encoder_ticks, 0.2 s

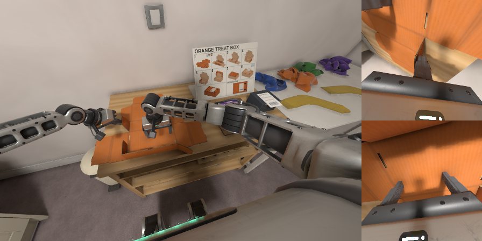R joints 57 8 -76 73 53 -86 62, 468 -4 15, 6 0 -100, 1 100 0, 99. L joints 70 46 -94 85 84 -35 34, 553 170 56, 39 -44 -81, 14 90 -42, 0. Torso joints 398. Base. Head -15 50. Camera 113 -20 517, 62 -17 -76, -26 -97 0
2695,2144,1187,2879,2653,1065,2750,99,2846,2574,974,3011,3008,1653,2438,0,398,0,0,2048,1877,2617

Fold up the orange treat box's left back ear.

2685,2142,1179,2866,2651,1077,2743,100,2864,2520,957,3015,2915,1623,2555,0,397,0,0,2048,1877,2617
